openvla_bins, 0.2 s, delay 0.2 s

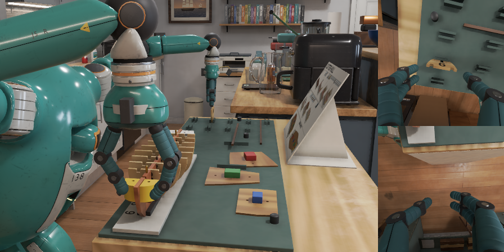R -71 85 592, 2 97 23, 99 2 -16, 34, tips 0 -26 145, 12 25 146, -12 25 147. L 91 -104 1691, 0 97 23, -2 23 -97, 86, tips 0 52 146, 12 -51 147, -12 -51 147. Base. Camera 384, 0 -97 -23

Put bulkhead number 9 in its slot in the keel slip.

128 128 128 128 128 128 69 128 128 128 128 128 128 128 128 128 128 137 129 127 127 127 164 128 125 128 128 130 128 128 130 128 128 128 128
